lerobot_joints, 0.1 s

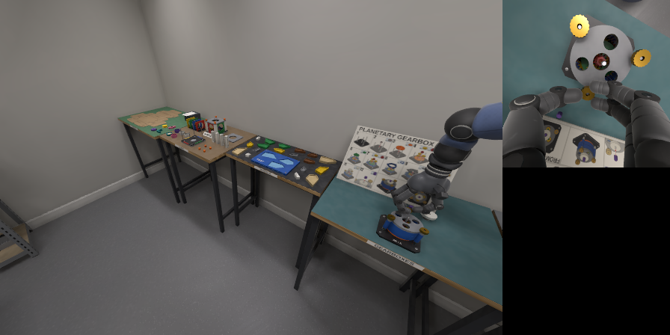R joints -4 119 -19 112 -58 19 53, 507 -718 82, 0 1 -100, 49 87 1, 11, tips 0 -17 158, 15 14 161, -15 18 161. Torso joints 580. Base. Camera 140 -24 615, 82 -15 -56, -18 -98 -1
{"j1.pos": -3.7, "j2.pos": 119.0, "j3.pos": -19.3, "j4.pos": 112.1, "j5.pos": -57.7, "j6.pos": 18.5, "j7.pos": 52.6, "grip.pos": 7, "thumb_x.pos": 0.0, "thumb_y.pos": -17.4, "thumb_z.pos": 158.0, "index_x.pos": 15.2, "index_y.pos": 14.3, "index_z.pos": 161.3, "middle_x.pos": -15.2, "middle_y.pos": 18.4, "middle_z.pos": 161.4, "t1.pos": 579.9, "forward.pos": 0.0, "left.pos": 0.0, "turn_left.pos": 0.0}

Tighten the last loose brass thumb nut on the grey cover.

{"j1.pos": -2.8, "j2.pos": 117.1, "j3.pos": -18.4, "j4.pos": 111.8, "j5.pos": -60.1, "j6.pos": 17.7, "j7.pos": 70.9, "grip.pos": 0, "thumb_x.pos": 0.0, "thumb_y.pos": 5.3, "thumb_z.pos": 142.9, "index_x.pos": 15.2, "index_y.pos": -4.8, "index_z.pos": 147.6, "middle_x.pos": -15.2, "middle_y.pos": -5.5, "middle_z.pos": 147.0, "t1.pos": 579.5, "forward.pos": 0.0, "left.pos": 0.0, "turn_left.pos": 0.0}
